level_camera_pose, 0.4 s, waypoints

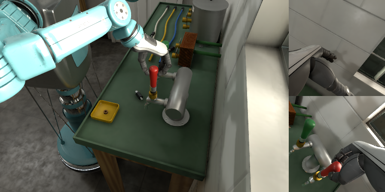R 21 409 482, -1 100 0, 100 1 9, 21, tips 14 28 124, 24 65 125, 6 65 125. L 61 153 741, 33 35 -88, -94 1 -35, 96, tips 15 12 123, 21 -106 124, 4 -106 125. Base. Camera 704, -1 74 68, 100 2 0
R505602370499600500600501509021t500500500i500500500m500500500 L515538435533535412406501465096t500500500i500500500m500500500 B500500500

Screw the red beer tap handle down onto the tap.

R506602370500600501567501426007t502516496i499491498m500493498 B499499500
